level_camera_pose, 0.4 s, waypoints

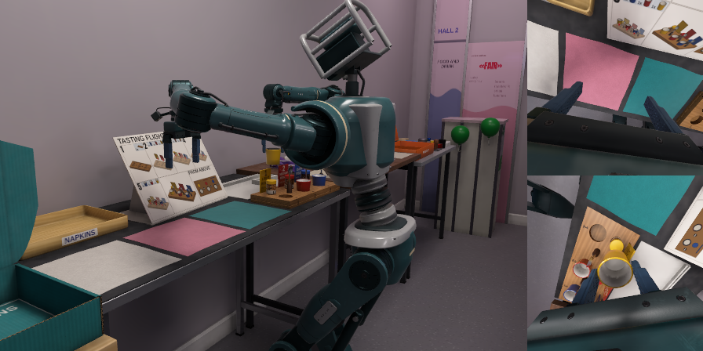R 37 227 1679, 0 100 0, -100 0 -8, 57. L -240 220 1349, 0 100 0, 51 0 86, 110. Base. Camera 1263, 0 19 98, 100 0 0
R509557670500600500400500492057 L440555587500600500551500586110 B500500500

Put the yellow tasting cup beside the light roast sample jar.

R519558659500600500400500492054
